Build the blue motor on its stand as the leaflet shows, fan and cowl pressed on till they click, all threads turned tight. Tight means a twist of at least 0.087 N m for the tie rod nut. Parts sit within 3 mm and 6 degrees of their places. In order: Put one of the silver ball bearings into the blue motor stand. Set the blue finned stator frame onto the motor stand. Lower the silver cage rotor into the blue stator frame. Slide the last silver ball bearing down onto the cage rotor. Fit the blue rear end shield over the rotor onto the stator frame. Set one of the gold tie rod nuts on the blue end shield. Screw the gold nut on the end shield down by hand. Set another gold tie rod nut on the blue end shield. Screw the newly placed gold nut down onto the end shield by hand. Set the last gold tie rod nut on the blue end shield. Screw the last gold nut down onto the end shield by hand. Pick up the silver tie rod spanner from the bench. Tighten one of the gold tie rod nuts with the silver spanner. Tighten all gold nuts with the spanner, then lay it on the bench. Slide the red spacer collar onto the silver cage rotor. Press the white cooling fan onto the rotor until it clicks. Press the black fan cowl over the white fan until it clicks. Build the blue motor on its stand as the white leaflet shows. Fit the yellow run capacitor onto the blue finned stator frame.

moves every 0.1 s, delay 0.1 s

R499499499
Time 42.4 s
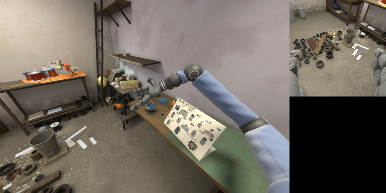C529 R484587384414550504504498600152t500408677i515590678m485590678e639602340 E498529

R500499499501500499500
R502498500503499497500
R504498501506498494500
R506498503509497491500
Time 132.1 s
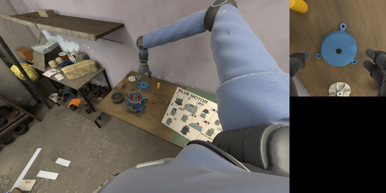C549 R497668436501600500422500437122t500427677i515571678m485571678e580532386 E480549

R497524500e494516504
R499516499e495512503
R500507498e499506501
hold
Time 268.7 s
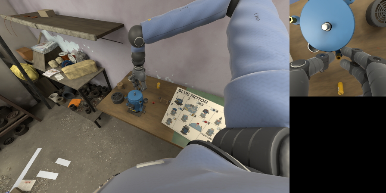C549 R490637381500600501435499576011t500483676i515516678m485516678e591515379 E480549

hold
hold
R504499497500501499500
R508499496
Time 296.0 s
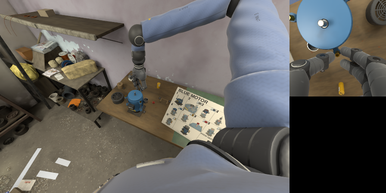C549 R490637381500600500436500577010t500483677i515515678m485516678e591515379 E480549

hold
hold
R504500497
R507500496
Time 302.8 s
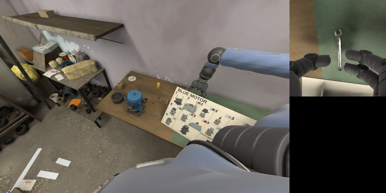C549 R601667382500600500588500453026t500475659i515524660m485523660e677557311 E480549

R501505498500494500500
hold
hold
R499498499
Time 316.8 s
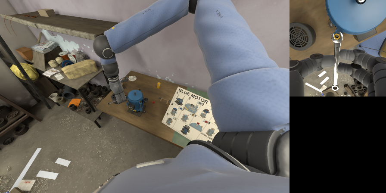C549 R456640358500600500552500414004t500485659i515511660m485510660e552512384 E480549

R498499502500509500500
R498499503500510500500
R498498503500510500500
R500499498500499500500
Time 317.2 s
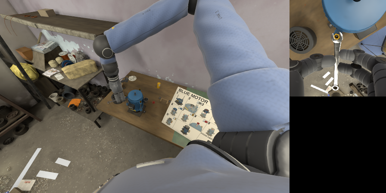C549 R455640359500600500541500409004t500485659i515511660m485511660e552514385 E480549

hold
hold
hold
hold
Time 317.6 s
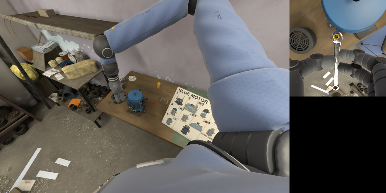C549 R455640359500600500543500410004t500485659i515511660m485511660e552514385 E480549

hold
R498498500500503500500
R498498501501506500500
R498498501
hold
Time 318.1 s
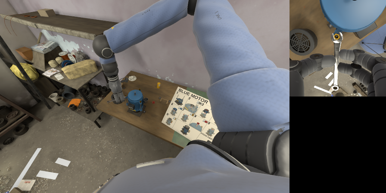C549 R454640360500600501538501408004t500485659i515511660m485510660e551514385 E480549

hold
hold
R499498499500501500500
R498498500500505500500
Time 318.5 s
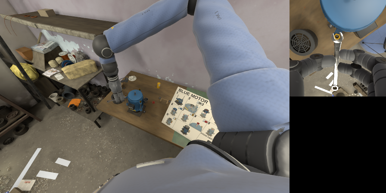C549 R454640360499600501538501407004t500485659i515511660m485510660e551514385 E480549

R498499501500508500500
R498499502500509500500
R498499502500509499500
R498499502500509499500
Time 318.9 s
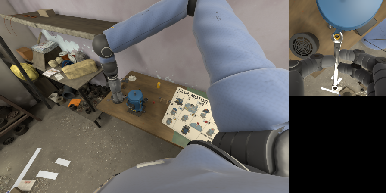C549 R454640361500600501525501403004t500485659i515511660m485511660e551515385 E480549

R498499502500509500500
R498498502500509500500e503502501
R498498502500510500500
R498499503500510500500t500504498i500498500
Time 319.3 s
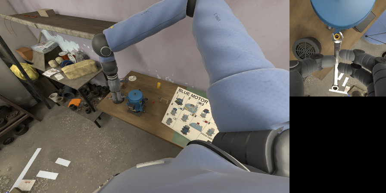C549 R453640363500600500511500401004t500485659i515511660m485511660e551516385 E480549

R499499503500509500500
R499498502500509500500
R499499502500509500500
R499499503500509500500e502501500
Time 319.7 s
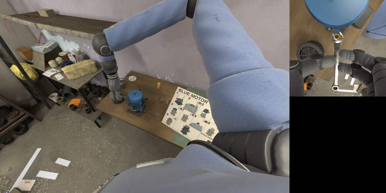C549 R453640364500600500497500400004t500485659i515511661m485511660e552517386 E480549

R499499503500510500500
R499499503500510500500
R500499503500509500500
R500498503501509500500
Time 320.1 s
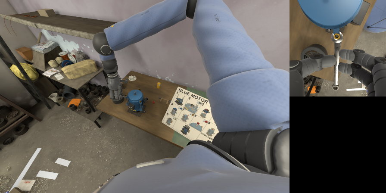C549 R453640366500600500482500402004t500485659i515511661m485511660e552517386 E480549

R500499502501509500500e500492498
R500499502500509500500e498483495
R499499498500500500500e502502501
hold
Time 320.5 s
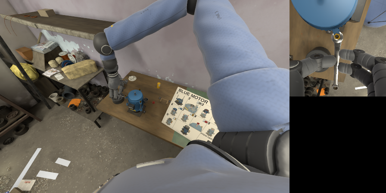C549 R453640367500600500474500404004t500485659i515511661m485511660e552515385 E480549

hold
hold
hold
hold
R500498499
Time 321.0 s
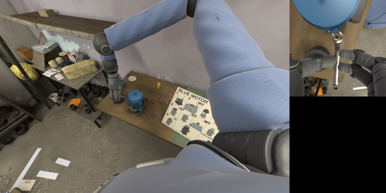C549 R453640367500600500475500403004t500485659i515511661m485511660e552516385 E480549

R500498500500503500500
R499498501501506500500
hold
R499498499500501500500
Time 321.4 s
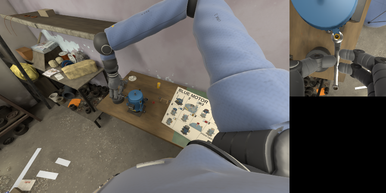C549 R453640368500600501470501405004t500485659i515511661m485511660e552516385 E480549

hold
hold
R499499500500502500500
R500500501500506500500
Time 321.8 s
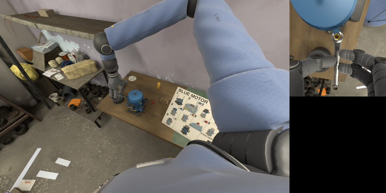C549 R453640368500600501469500405004t500485659i515511661m485511660e552516386 E480549

R499499499500500500500
hold
hold
hold
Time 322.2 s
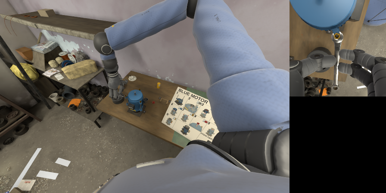C549 R453640368500600500469500405004t500485659i515512661m485511660e552517386 E480549

hold
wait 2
R500498499500503500500
R501499500501506500500
R500499500
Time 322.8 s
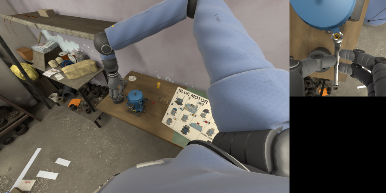C549 R453640368500600500466500406004t500485659i515511661m485511660e553517386 E480549

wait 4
R500499498
hold
hold
R500499499500501500500
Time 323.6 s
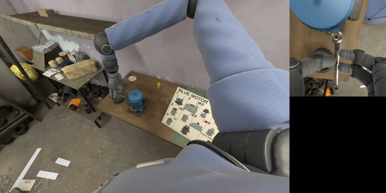C549 R453640368500600501464501407004t500485659i515511661m485511660e553517386 E480549

R500499500499504500500
R500499502499508500500
R501499502500509500500
R501499502500509500500
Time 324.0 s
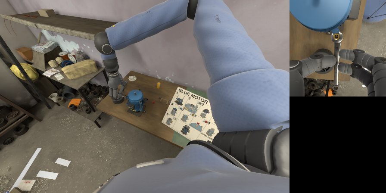C549 R454640369500600500456500410004t500485659i515511661m485511660e554518386 E480549

R501499502500509499500e500497499
R501499502500509499500e498490497
R501499502500509500500e500490497
R501499502500509501500e503494498
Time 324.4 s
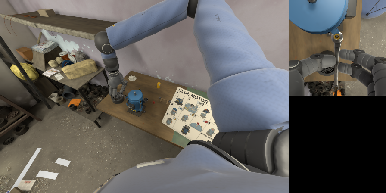C549 R454640371501600500445500417004t500485659i515511661m485511660e553514385 E480549

R501498502501510500500
R501498502501510500500
R501499502500509500500
R502499502500509500500
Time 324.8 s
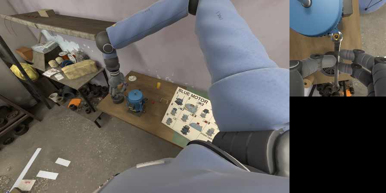C549 R455640372501600500433501426004t500485659i515511661m485511661e554514385 E480549

R499499498500499500500
hold
hold
hold
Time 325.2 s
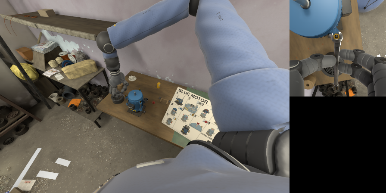C549 R455641372501600500433500426004t500485659i515511661m485511660e554515385 E480549

hold
hold
R500498500501503500500
R501498501501506500500
R500498500
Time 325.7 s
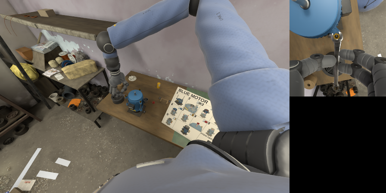C549 R456640373500600501430501429004t500485659i515511661m485511660e555515385 E480549

hold
hold
R500498500500502500500
R500499501500506500500
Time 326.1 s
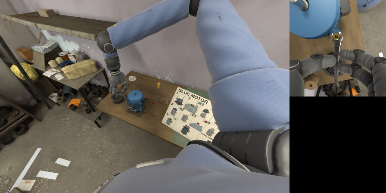C549 R456640373500600501428501430004t500485659i515511661m485511660e555515385 E480549

R501499502500509500500
R502499502500509500500
R499499498500498500500
hold
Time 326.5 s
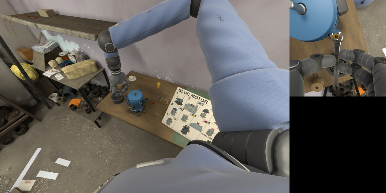C549 R456640374500600500424500435004t500485659i515511661m485511660e556516385 E480549

hold
hold
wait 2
R500499500500503500500
R501499500500506500500
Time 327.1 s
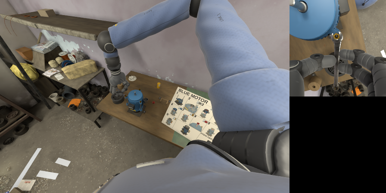C549 R456640373500600500425500434004t500485659i515511661m485511660e556516385 E480549

hold
R500499499
hold
hold
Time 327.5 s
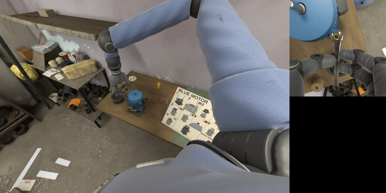C549 R456640374500600500422500438004t500485659i515511661m485511660e556516385 E480549

R501498500501504500500
R502498501501508500500
R502498501500509500500
R502499501500509500500
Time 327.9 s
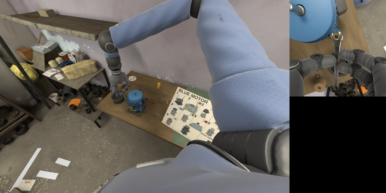C549 R457640374500600501417501444004t500485659i515511661m485511660e557517386 E480549

Ri500497498
R500498499
hold
hold
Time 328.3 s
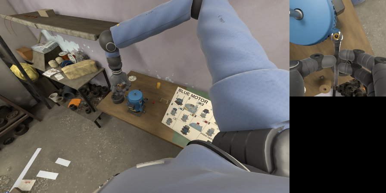C549 R458640375500600501414501449004t500485659i515511661m485511660e558517386 E480549

R501498500500504500500
R502498501500508500500e503501500
R502498501500509500500
R502498501500508500500
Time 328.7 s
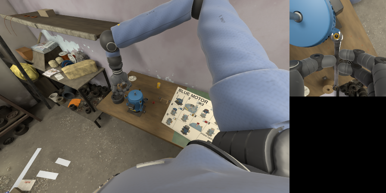C549 R458640376500600501409501457004t500485659i515511661m485511660e559517386 E480549

hold
hold
hold
R501499500500504500500e500495498
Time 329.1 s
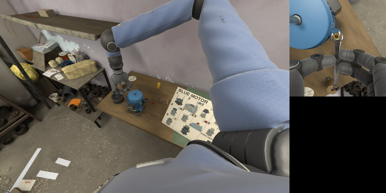C549 R459640376500600501408501461004t500485659i515511661m485511660e559518386 E480549

R502499500500507500500e499492497
R502498500500508500500e501491497
R502498500499508500500
Re501497499
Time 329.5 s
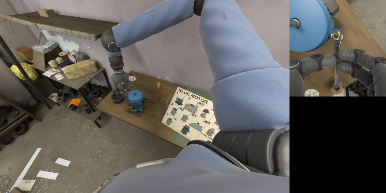C549 R460640376500600500404500472004t500485659i515511661m485511660e560514385 E480549

hold
hold
hold
R499499498500497500500
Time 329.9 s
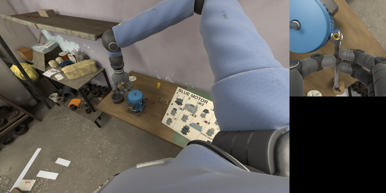C549 R460641376501600500404501473004t500485659i515511661m485511660e559513384 E480549

R497499498500495500500
R497498498500494500500
R497498497500493500500
hold
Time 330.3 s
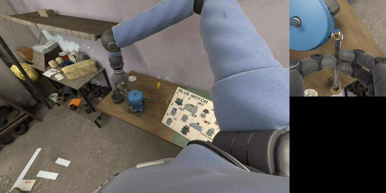C549 R459640376500600500407500464004t500485659i515511661m485511660e558513384 E480549

R499499498
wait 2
R499499499
R498499500
hold
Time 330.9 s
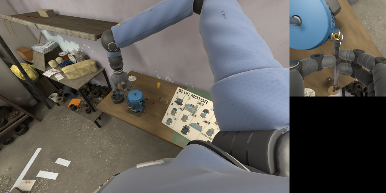C549 R459641376500600500407500463004t500485659i515511661m485511660e558513384 E480549

R498498501
R497498501
R497499501
R497499502
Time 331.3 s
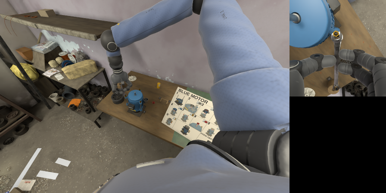C549 R458641377500600500407500463004t500485659i515511661m485511660e557513384 E480549

R496499503
R496498503
R496498503
R497498502
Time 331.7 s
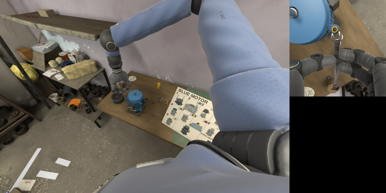C549 R457641379500600500407500463004t500485659i515511661m485511660e556513384 E480549

R498499500
R499499499
hold
hold
R498498497501495500500
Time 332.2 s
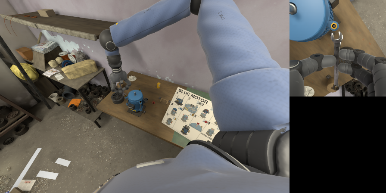C549 R456641379500600500407500463004t500485659i515511661m485511660e556513385 E480549

R496499495501490500500
R493499492500486499500e491496499
R491499490500481499500e488494498
R490499489500477500500e489495498
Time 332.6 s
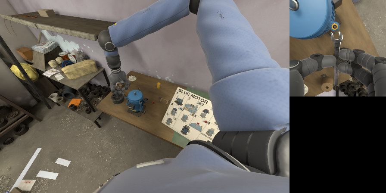C549 R454640377501600500415501448004t500485659i515511661m485511660e552511384 E480549

R491499488500475500500e490495498
R492499487500474500500
R492499486500474500500
R494499485500474500500
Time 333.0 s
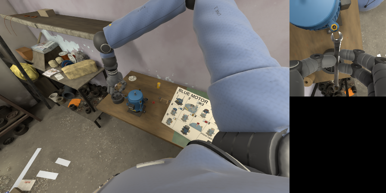C549 R451641373501600500441501419004t500485659i515511661m485511660e547508383 E480549

R495499484500474500500e491494497
R496499483500473500500
R498498484500473500500
R500498485500474500500
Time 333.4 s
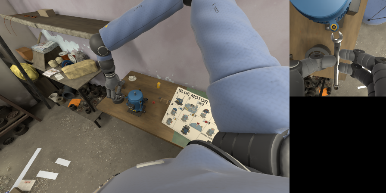C549 R449641366501600501478501402004t500485659i515511661m485511660e544505382 E480549

R502499484500474500500e496494497
R503499484500474500500e495493496
R504499484500474500500
R505499485500474500500
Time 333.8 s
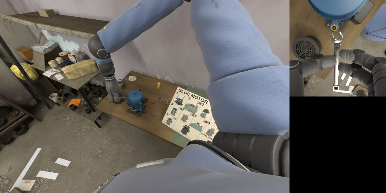C549 R450641360500600501518501402004t500485659i515511661m485511660e542502380 E480549

R507498486500474499500
R509498487499474499500e503493497
R509499488499475500500
R509499490500477500500
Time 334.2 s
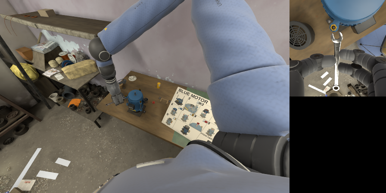C549 R454641355501600500555500417004t500485659i515511661m485511660e543499379 E480549

R508498492500481500500
R505498493500486500500
R503498495500491500500
R501499497500495499500
